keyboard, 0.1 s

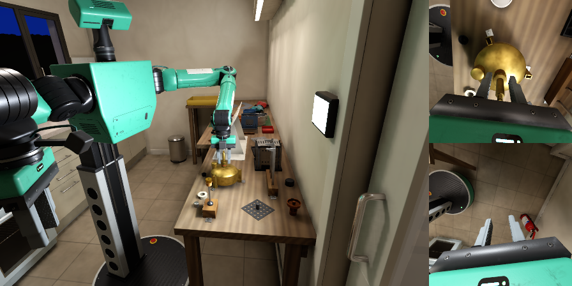R -283 241 277, 0 100 -1, 28 0 -96, 34. L 23 455 941, 0 100 0, 99 0 -13, 35. Base. Camera 566, -2 36 93, 100 5 0

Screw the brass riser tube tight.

L> f1 w1 q11
